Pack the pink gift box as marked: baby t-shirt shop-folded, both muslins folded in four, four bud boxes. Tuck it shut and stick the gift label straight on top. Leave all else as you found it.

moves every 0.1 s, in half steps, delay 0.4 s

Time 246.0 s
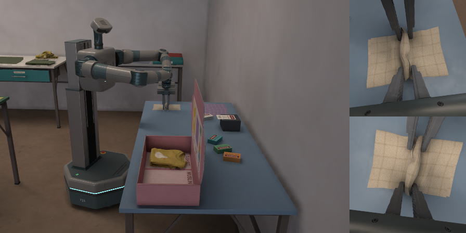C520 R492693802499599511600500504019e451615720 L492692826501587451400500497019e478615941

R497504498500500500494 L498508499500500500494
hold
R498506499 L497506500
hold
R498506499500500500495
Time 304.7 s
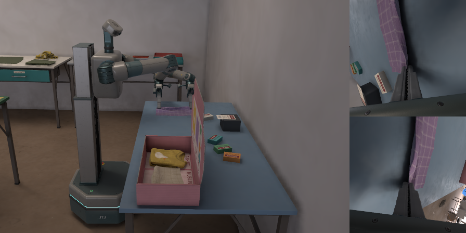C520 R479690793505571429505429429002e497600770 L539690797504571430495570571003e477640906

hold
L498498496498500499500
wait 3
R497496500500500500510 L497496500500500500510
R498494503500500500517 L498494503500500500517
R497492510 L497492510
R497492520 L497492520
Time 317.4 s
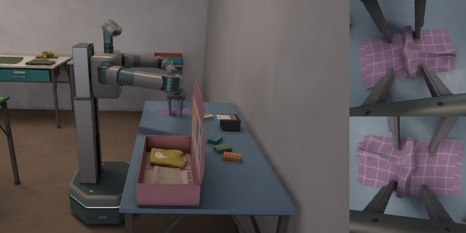C520 R510693773499599513600500506063e500613681 L509692797503587451400500494064e479625909

L497508500
R497506500500500500496 L497508500500500500495
hold
R498506499500500500495 L497506500502500501496
hold
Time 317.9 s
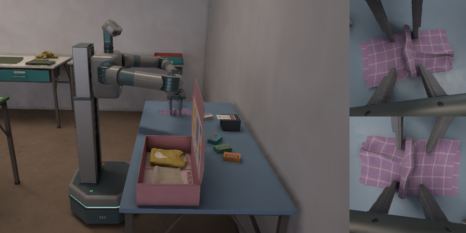C520 R510693773499599512600500506055e500613681 L509692797503587452400500494056e479625909

R498506499500500500496 L498508499502500501495
hold
R498506499500500500490 L496506499500500500490
hold
R498506499500500500495 L497506500502500501494
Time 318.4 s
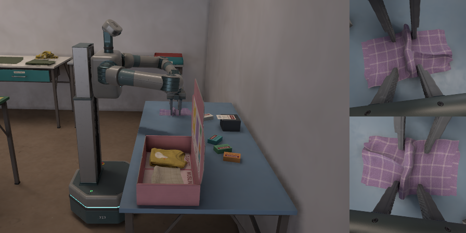C520 R510693773499599512600500506043e500613681 L509692797503587452400500494044e479625909

L497508500
R498506499500500500494 L497508500500500503495
hold
R498506499500500500495 L496506499500500503494
L496506499502500501500
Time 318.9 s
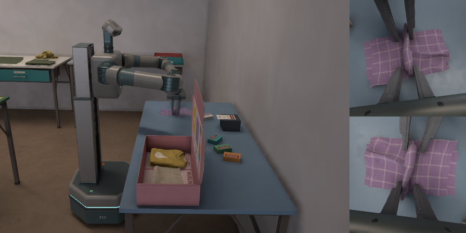C520 R510693773499599512600500506029e500613681 L509692796504587451400501494029e478625909

R497508498500500500494 L496508499502500501494
R497506498
R497506498500500500494 L494508501502500501492
L494506501502500501492
R497506498500500500495 L496508502502500501494
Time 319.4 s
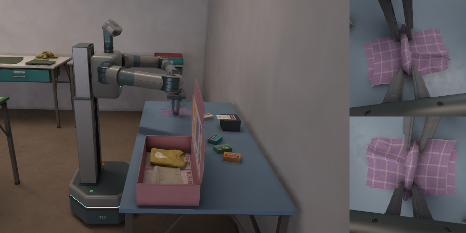C520 R510693773499599512600500506015e500613681 L509691796504587451400501494015e478625909

R497508498500500500495 L496508502502500501494
R496508499 L496508502502500501495
L496508502502500501495
R496506499 L497506500500500503495
hold
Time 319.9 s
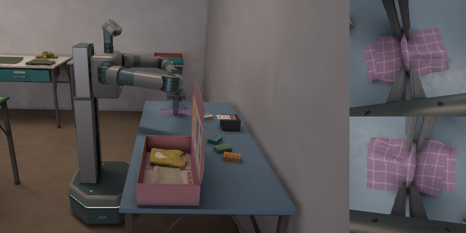C520 R510693773500599513600500506008e500613681 L509691796504587451400501494010e478625909

L497508500
hold
hold
R498506499499500502504
R501506498
R503504500499500502504
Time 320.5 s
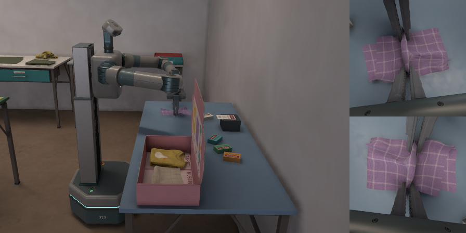C520 R510693773500599513600499506007e500613681 L509691796503587451400500494010e478625909

R506502499
R506504499500500500504
hold
R506502499500500500504
R506504499
R506504499500500500504
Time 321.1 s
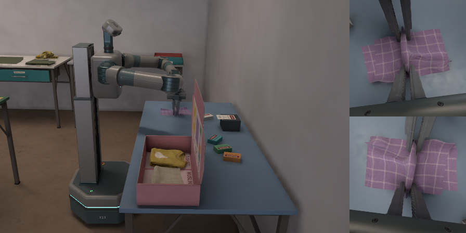C520 R510693773499599512600500506016e500613681 L509691796503587451400500494010e478625909

R506504499
R506502499501500498504
R506502499
R506504499500500500504
R506504499
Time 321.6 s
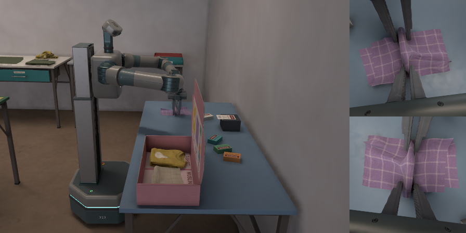C520 R511693773499599513600501506028e500613682 L509691796503587451400500494010e478625909

R506504499500500500504
R506504499
R506504499501500498504
R507504501
R507504501498500499504
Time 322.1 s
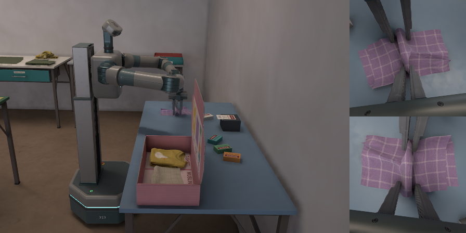C520 R513693773499599513600501506035e500613682 L509691796503587451400500494010e478625909

R507504501
R506502499498500499504
R506504499
R506504499
hold
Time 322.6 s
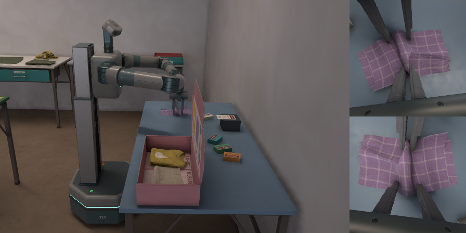C520 R514693773499599513600500506048e500613682 L509691796503587451400500494010e478625909

hold
hold
R501500498
R501496498
R500490500
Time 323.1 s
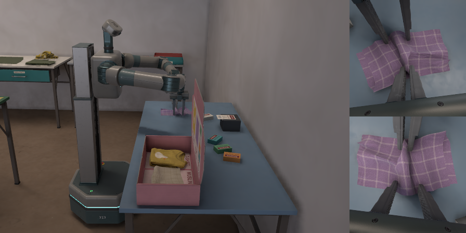C520 R515693773499599512600500506052e500613682 L509691796503587451400500494010e478625909

R499482502501498498500
R495476506506496499500
R493476509507492501500
R488486516512488501500
R487496517514484501500
R487508513512488501500
R492514507
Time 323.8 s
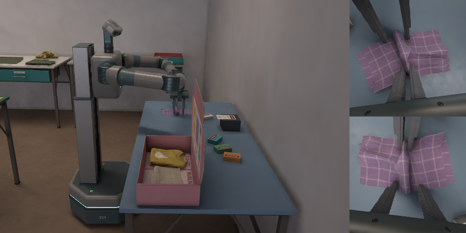C520 R515691774499599513600500507052e500612682 L509691796503587451400500494010e478625909

R496516502
R497514500
hold
hold
hold
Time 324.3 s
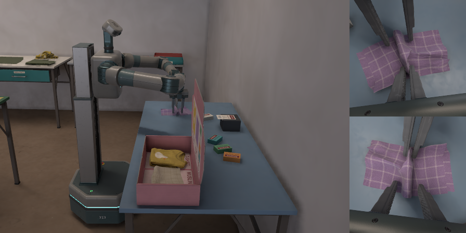C520 R513690776497598520599500515052e499614680 L509691796503587451400500494010e478625909

hold
R500500500
R500504500
R500506500
R497508500
R498510499
hold
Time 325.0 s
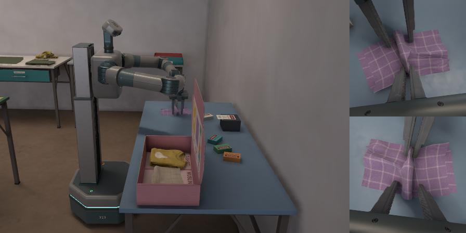C520 R513692776497598521599500515052e499616680 L509691796503587451400500494010e478625909

R498508499
R498506499
hold
hold
R498506499501500498495
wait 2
R500506500
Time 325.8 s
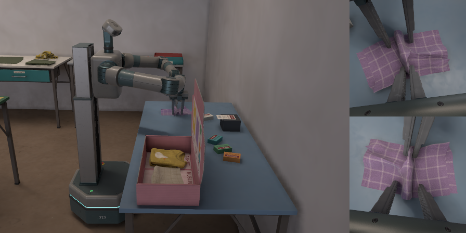C520 R513692776497598521599500515052e499616680 L509691796503587451400500494010e478625909

R500506500501500498496
hold
hold
hold
R500506500498500499490
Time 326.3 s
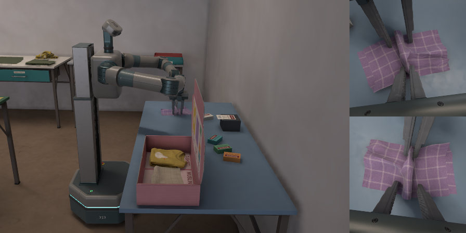C520 R513692776497598521599500515043e499616679 L509691796503587451400500494010e478625909

hold
R500508500
hold
R500506500501500498495
hold
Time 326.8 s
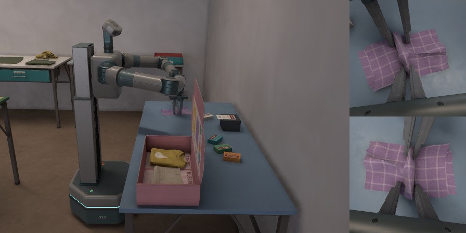C520 R513692776497598521599500515034e499616679 L509691796503587451400500494010e478625909

hold
hold
R498506499501500498494
hold
hold
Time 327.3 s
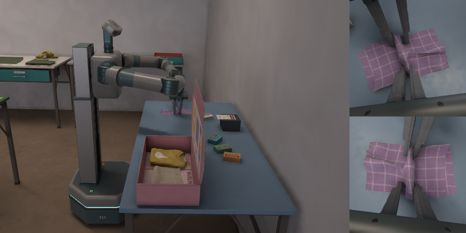C520 R513692777497598521599500515029e499616680 L509691796503587451400500494010e478625909

hold
R500506500498500499495
hold
R500508500
hold
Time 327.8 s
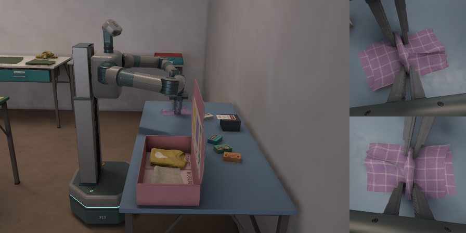C520 R513692777497598521599500515023e499616679 L509691796503587451400500494010e478625909

R498506499500500500494
hold
hold
hold
R498508499500500500495
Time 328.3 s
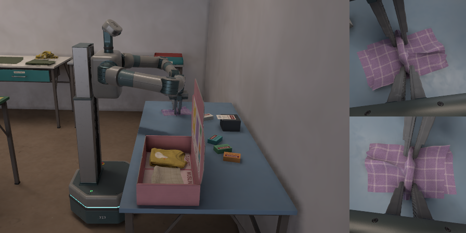C520 R513692777497598521599500515014e499616680 L509691796503587451400500494010e478625909

hold
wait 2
R498506499500500500495
hold
R498508499
hold
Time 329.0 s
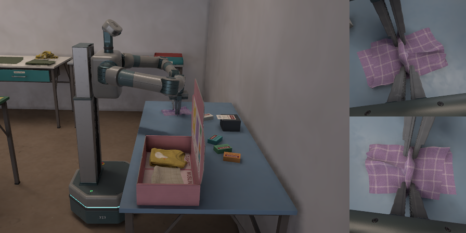C520 R513692777497598521599500515009e499616680 L509691796503587451400500494010e478625909

hold
R498508499500500500490
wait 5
R498506499
hold
hold
R497506498500500500510 L496506502502500501510
L496506502502500501508
L497504500
hold
R497506498500500500506 L497504500502500501505
hold
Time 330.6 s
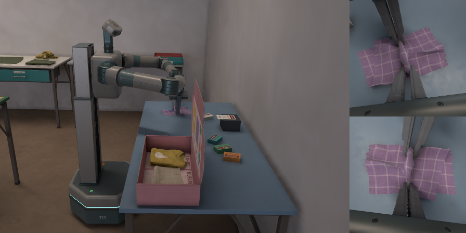C520 R513692777497598521599500515005e499616680 L509691796503587451400500494020e478625909

R497504498
L497506500
hold
R497506498 L497504500
hold
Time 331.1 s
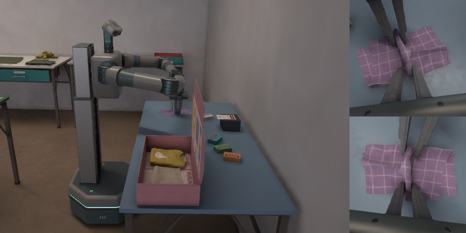C520 R513692777497598522599499515018e499617679 L508691797503587451400500494023e478625909

hold
hold
R497504498
hold
hold
R497506498
hold
hold
R497504498
hold
hold
R497506498
hold
hold
R497504498
hold
hold
hold
R498506499
hold
hold
R496504499
hold
hold
R498506499
hold
hold
R497504498
hold
hold
hold
R498506499
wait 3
R497504498
hold
hold
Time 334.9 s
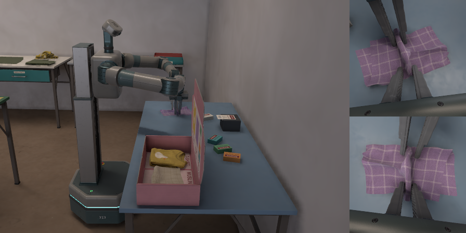C520 R513692776497598522599500515018e499617679 L508691796503587451400500494024e478625909

R498506499
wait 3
R497504498
R497504498498498499506 L498504499502500501504
hold
R496506499
R496506499500500500500 L499506502
R496504499500500500507 L499506502500500500505
hold
L500504500
hold
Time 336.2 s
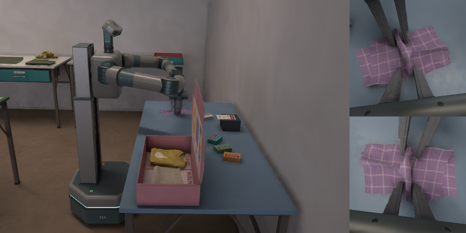C520 R513692776497598521599499515024e499617679 L508692796503587452400500494027e479625909

R497506498500500500506 L498504499502498501505
hold
R497504498 L497504500
hold
hold
hold
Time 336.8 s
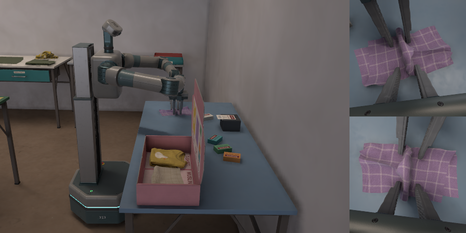C520 R513692776497598521599499515037e499617679 L508692796503587451400500494037e478625909

hold
hold
hold
hold
hold
R497506498
hold
R497504498
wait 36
R496506499500500500506 L497506500502500501504
L497504500
R497504498
L500506500
R497504498498500499506 L500506500500500500505
hold
